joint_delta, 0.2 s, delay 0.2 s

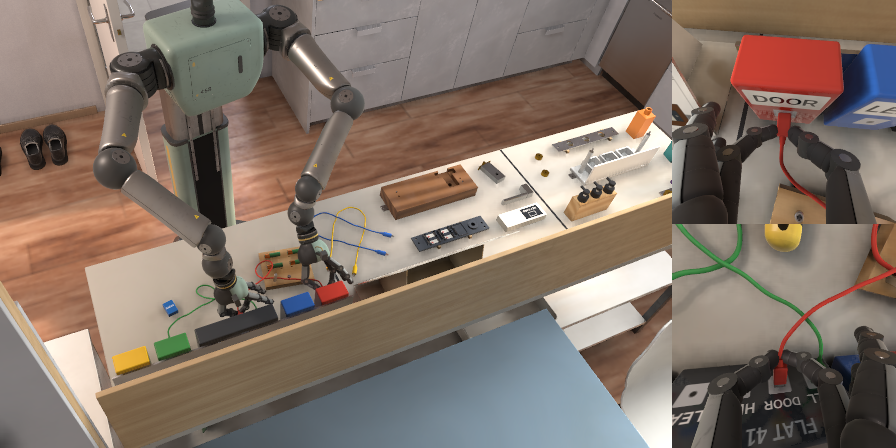R joints 93 36 -120 75 -52 11 48, 642 -261 53, 13 16 -98, 9 98 17, 0, tips 0 -13 143, 23 84 142, 0 3 144, -23 87 141. L joints 82 8 -112 72 -41 -36 -133, 710 -20 59, 66 -8 -75, -18 -98 -5, 8, tips 0 13 142, 23 -78 145, 0 -13 145, -23 -78 145. Torso joints 845. Base. Camera 1458 -661 1558, -48 42 -77, 59 80 7

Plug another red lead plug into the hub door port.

R498484500461503520483500t500531482i500494503m500460465r500499501 L497494498483509509491492t500471483i500500500m500546466r500500500 B500500500
